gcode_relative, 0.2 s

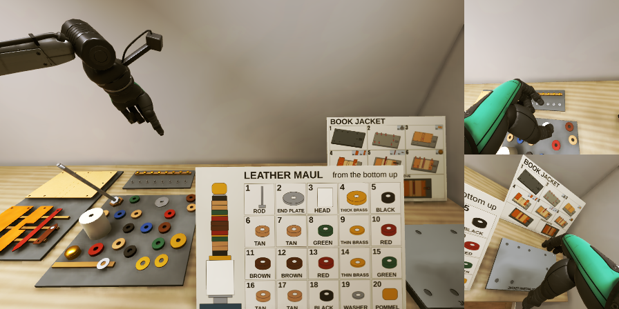R 379 -425 251, 0 0 -100, 97 -26 0, 96, tips 15 -12 123, 21 106 124, 4 106 125, -13 107 122, -28 104 102. L 599 238 294, 12 -32 -94, -86 -51 7, 25, tips 15 -19 125, 15 -75 126, 6 -44 74, -10 -40 66, -21 -39 59. Base. Camera 158 7 465, 87 6 -49, 7 -100 -1

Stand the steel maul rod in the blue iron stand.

T2 G91 G1 X-10.2 Y31.7 Z-1.0 A1.4 B0.3 C8.2 S25.5
